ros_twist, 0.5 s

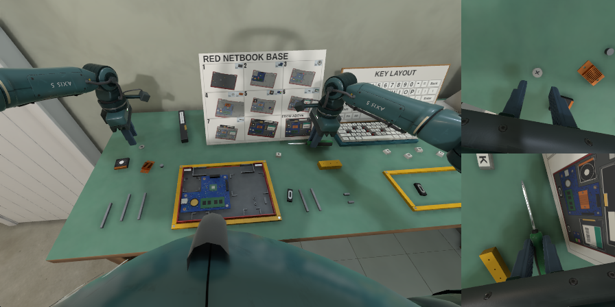R 543 -337 851, 0 1 -100, 100 -9 0, 16. L 591 289 877, 0 1 -100, -98 -20 0, 36. Base. Head -5 48. Camera 108 -7 1300, 67 -6 -74, -9 -100 0

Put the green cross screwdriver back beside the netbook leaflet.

right_twist: {linear: {x: -0.001, y: 0.000, z: -0.018}, angular: {x: 0.00, y: 0.00, z: 0.00}}
right_gripper: {position: 0.000}
left_twist: {linear: {x: 0.000, y: 0.000, z: 0.000}, angular: {x: 0.00, y: 0.00, z: 0.00}}
left_gripper: {position: 0.036}
cmd_vel: {linear: {x: 0.000, y: 0.000}, angular: {z: 0.000}}
head: {pan: 0.00, tilt: 0.00}
